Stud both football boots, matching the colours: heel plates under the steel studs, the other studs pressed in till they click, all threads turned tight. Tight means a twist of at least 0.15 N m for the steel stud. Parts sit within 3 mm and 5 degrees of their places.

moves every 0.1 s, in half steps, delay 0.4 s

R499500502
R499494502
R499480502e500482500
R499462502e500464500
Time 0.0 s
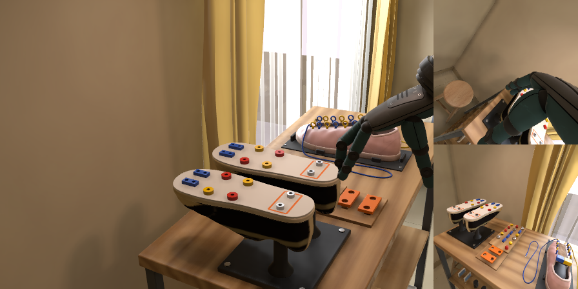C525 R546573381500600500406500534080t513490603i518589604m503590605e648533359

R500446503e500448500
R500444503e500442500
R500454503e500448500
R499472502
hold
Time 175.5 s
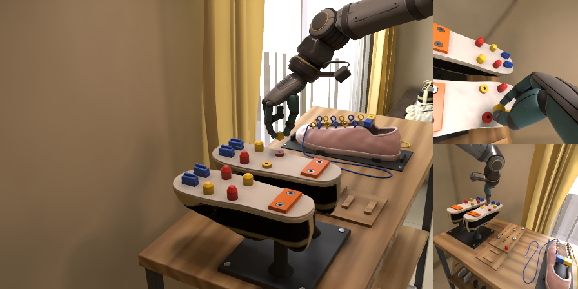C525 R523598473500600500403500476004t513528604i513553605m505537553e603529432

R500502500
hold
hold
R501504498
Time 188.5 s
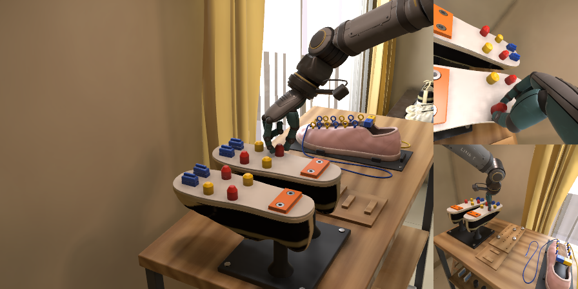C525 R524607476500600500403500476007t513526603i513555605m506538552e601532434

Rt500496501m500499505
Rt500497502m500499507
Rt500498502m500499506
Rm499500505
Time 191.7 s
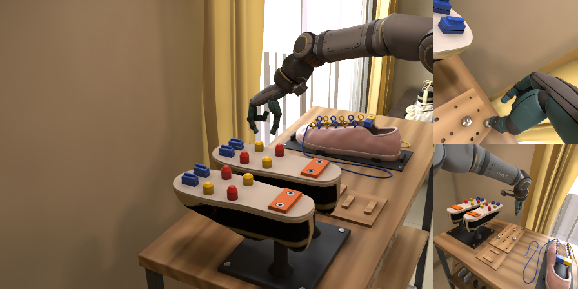C525 R519617518500600499406501535016t513519604i513559605m506536562e593553451

R496556516
hold
R499510502
hold
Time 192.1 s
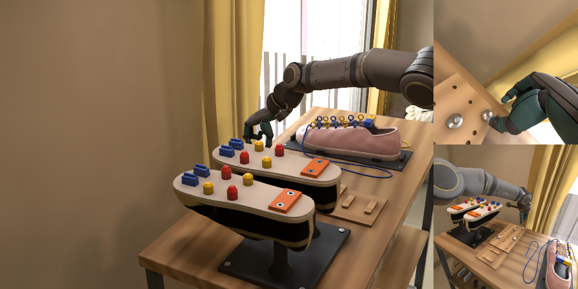C525 R516633528501600500416501554016t513519604i513559605m506536562e588569457

hold
hold
R502510501500502500500
R502518501
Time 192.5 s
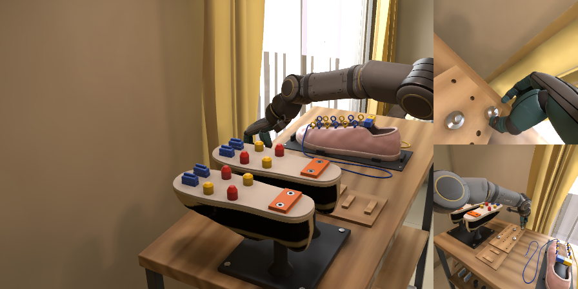C525 R516639529500600500417500555016t513519604i513559605m506536562e588574458

R502526501
R500524500
R500518500
R500512500
hold
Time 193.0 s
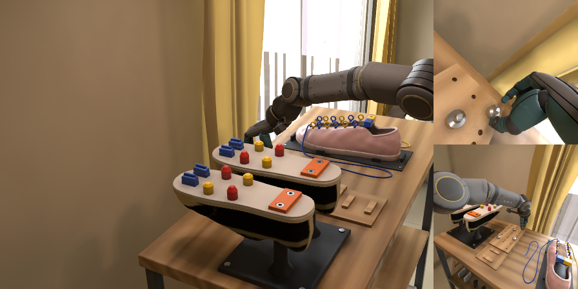C525 R516640530500600500417500556016t513519604i513559605m506536562e588575458

hold
hold
Rt500505500i500496500
hold
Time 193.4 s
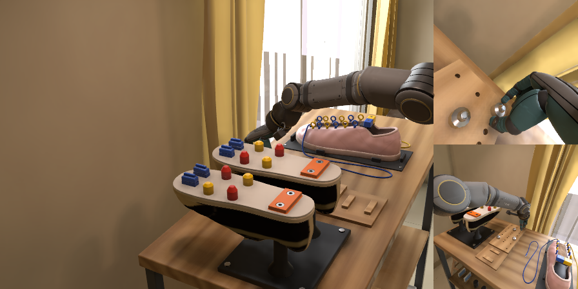C525 R516643530500600500417500556016t513519604i513559605m506536562e588576459

Ri500496500
Rt500504500i500496500
Rt500504500i500496500
Rt500502499i500498499
Rt501509497i502491497m500500499
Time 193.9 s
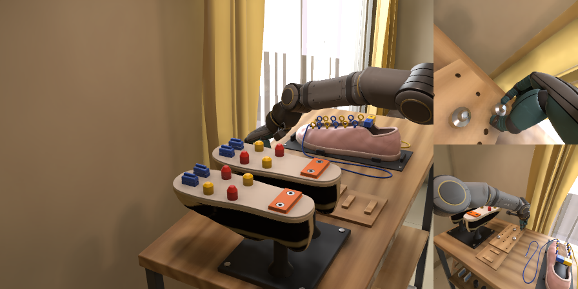C525 R516644530500600500417500556012t513522604i513557605m506536562e588577459

Rt502516494i503484494m500500497
R502498501t502519494i503482494
R502494501m500500497
R502490501m500500497
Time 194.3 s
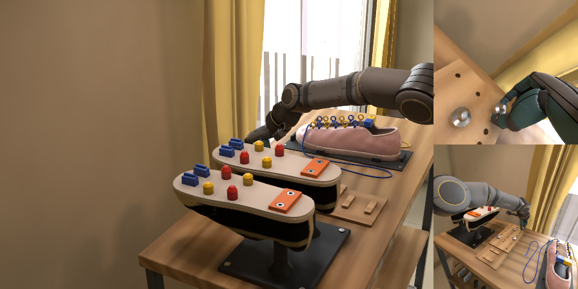C525 R516643530500600500417500556009t513524605i513555605m506536562e588577459

R502486501i502482493
R500480500m500500497
R500470500
R502456496500494500500
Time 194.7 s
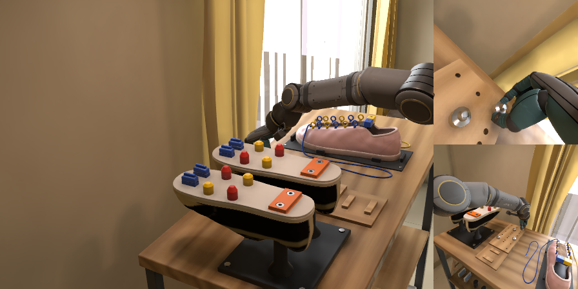C525 R516643530500600500417500556007t513526604i514554605m506536559e588577459

R505438491500482500500m500500498
R509430482500468500500e513454498
R511432474499458502500
R516440466499452502500m500501499
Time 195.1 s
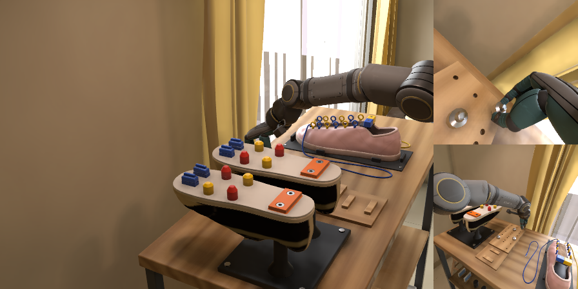C525 R516641530500600500417500556007t513526604i513554605m506536556e588575459

R519442460499450502500
R522438455500448500500
R522436450500448500500
R525434450500448500500
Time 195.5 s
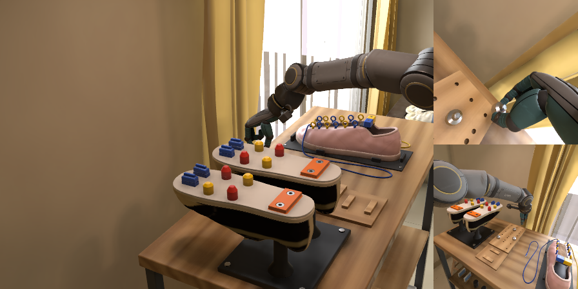C525 R517631527500600500411500545007t513526604i513554605m506536554e589569458

R523436449498448499500
R523436449498448499500
R525436450498450499500
R525436450500450500500
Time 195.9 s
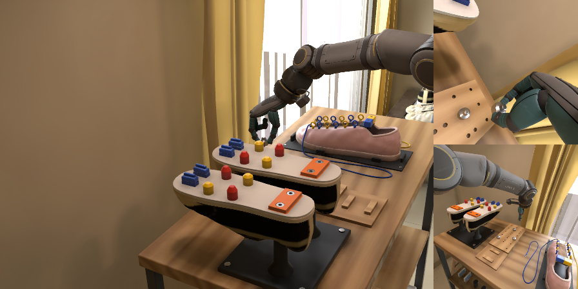C525 R520622521500600500402500519007t513526604i513554605m506537553e593560458

R523436449500450500500
R521440443498448499500
R519444440498448499500
R513454425498448499500
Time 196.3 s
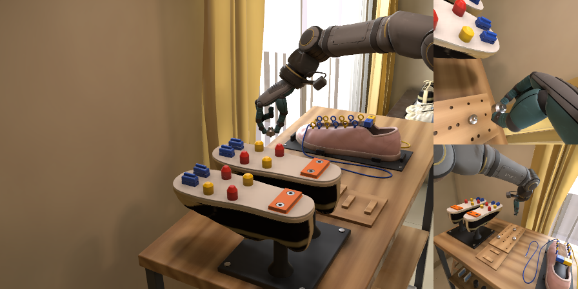C525 R524612513500600500400500491007t513526604i513554605m506537553e597554457

R506464412500450500500
R497476394500450500500
R492488383500450500500e495470454
R486496373498448499500e494472452
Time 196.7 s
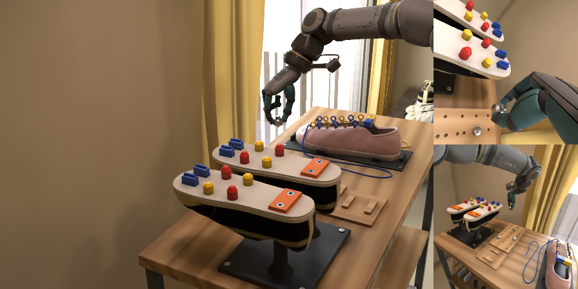C525 R527603504500600500407500464007t513526604i513554605m506537553e599550456

R485500370498448499500e491476452
R485500367498450499500e494478456
R485500367500450500500
R483500366500450500500
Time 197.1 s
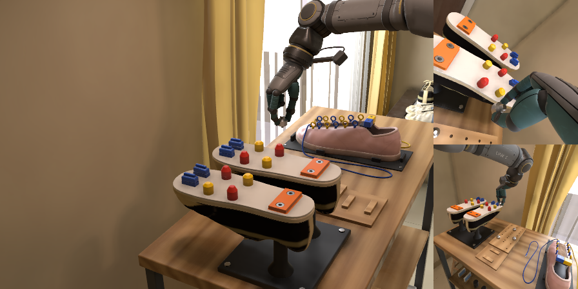C525 R527598489499600500420500440007t513526604i513554605m506537553e600545451

R483500366500448500500
R483502366498448499500
R486502365498448499500
R485500370500450500500
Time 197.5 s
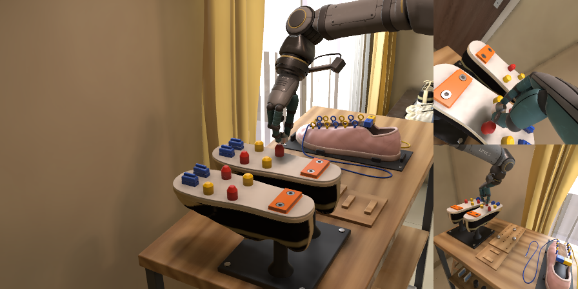C525 R525598469500600500439500421007t513526604i513554605m506537553e599541443

R486500377500450500500
R487508396500458500500
R490526420500470500500
R495532450498482499500
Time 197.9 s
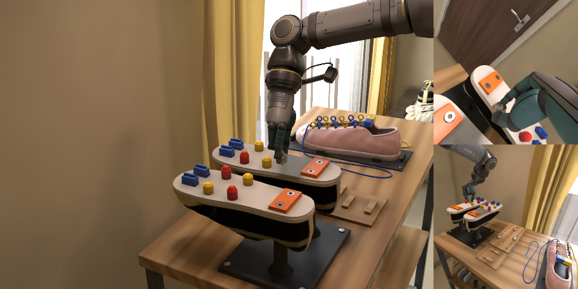C525 R522599447500600500464500407007t513526604i513554605m506537553e597540438

hold
R500512491
hold
hold
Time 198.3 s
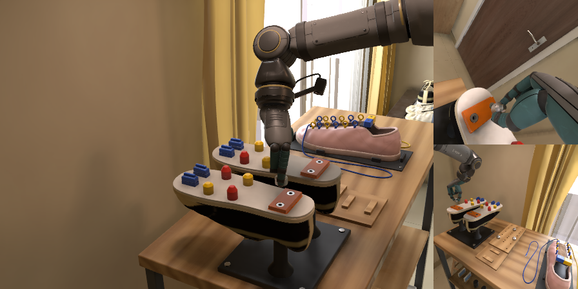C525 R520600430500600500487500401007t513526604i513554605m506537553e594542433

hold
hold
hold
R501498503
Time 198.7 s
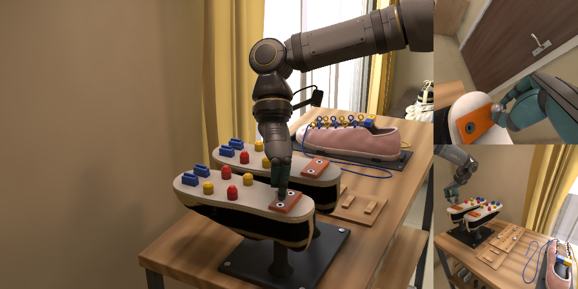C525 R520603426500600500491500400007t513526604i513554605m506537553e593543432

R500498504
hold
hold
Rt500518494
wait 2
R500502500
R500504500
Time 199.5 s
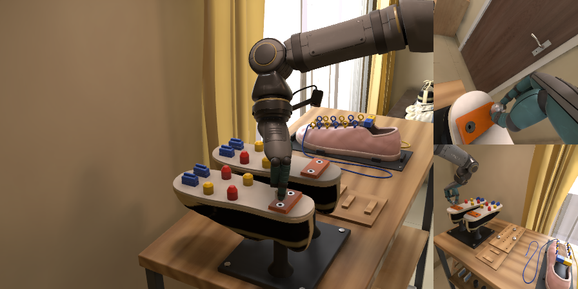C525 R520603427500600500491500400007t513526604i513554605m506537553e593543432

R500508500t503518494
R499508502
R499508502
R499508502
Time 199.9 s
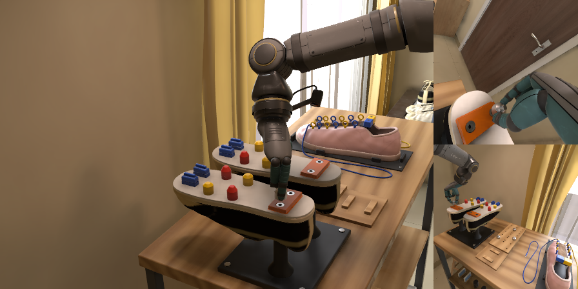C525 R520603427500600500491500400007t511526604i513554605m506537553e593543432

R502508501
R502508501
hold
hold
